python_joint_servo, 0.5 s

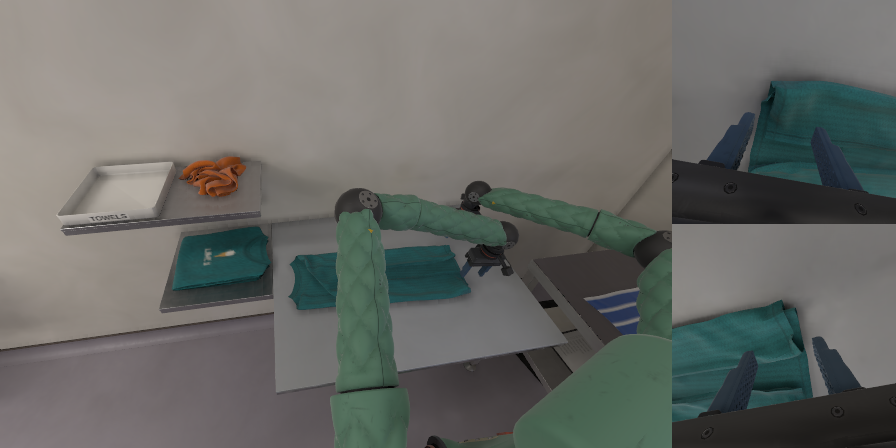R joints 97 45 -103 89 -79 76 42, 874 -258 101, -1 14 -99, 2 -99 -14, 58. L joints 107 0 -110 94 100 -75 91, 678 -245 102, 10 10 -99, -2 100 10, 60. Torso joints 611. Base. Camera 33 324 966, 73 -9 -67, -10 -99 2
right.servo_j([1.700, 0.777, -1.806, 1.554, -1.378, 1.331, 0.724])
right.gripper.move(0.058)
left.servo_j([1.861, 0.001, -1.928, 1.640, 1.737, -1.302, 1.586])
left.gripper.move(0.060)
torso.move(0.611)
base.move(0.000, 0.000, 0.000)

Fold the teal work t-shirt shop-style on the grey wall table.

right.servo_j([1.671, 0.772, -1.811, 1.558, -1.395, 1.304, 0.733])
right.gripper.move(0.069)
left.servo_j([1.831, -0.013, -1.945, 1.621, 1.725, -1.305, 1.581])
left.gripper.move(0.071)
